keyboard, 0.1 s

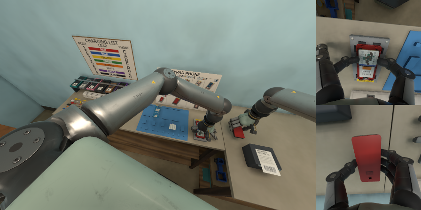R 518 625 318, 1 100 1, -98 0 22, 50, tips 0 -34 144, 23 33 146, 0 33 146, -23 34 146. L 286 669 306, 3 100 5, -98 2 20, 38, tips 0 28 129, 23 -96 135, 0 -27 131, -23 -95 135. Base. Head 27 50. Camera 688, 0 77 64, 100 0 0

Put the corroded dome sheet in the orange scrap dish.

R> x15 L> f1 w1 x3
